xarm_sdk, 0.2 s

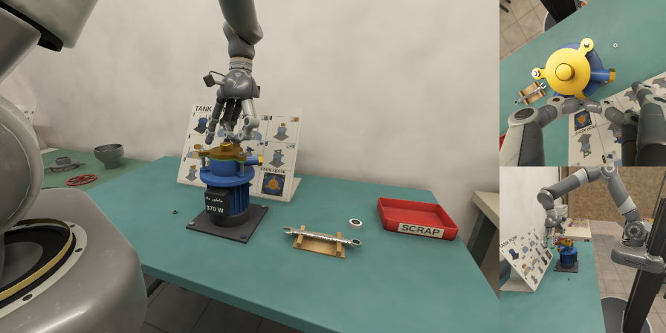R 522 182 205, -24 -10 -97, 14 98 -13, 5, tips 0 -17 158, 30 95 177, 0 11 160, -30 95 177. Camera 104 -285 371, 66 66 -36, 70 -71 -2
arm.set_servo_cartesian([522.0, 181.6, 205.1, -172.1, -12.6, 170.1])
arm.set_gripper_position(30)
arm.move_thumb(0.0, -17.3, 158.3)
arm.move_index(30.3, 94.7, 176.5)
arm.move_middle(0.0, 11.4, 160.3)
arm.move_ring(-30.3, 95.3, 176.5)

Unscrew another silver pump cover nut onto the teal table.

arm.set_servo_cartesian([522.8, 180.5, 204.0, -177.9, -14.8, 195.0])
arm.set_gripper_position(0)
arm.move_thumb(0.0, -10.0, 154.5)
arm.move_index(30.3, 94.3, 176.7)
arm.move_middle(0.0, 2.5, 155.7)
arm.move_ring(-30.3, 95.2, 176.6)
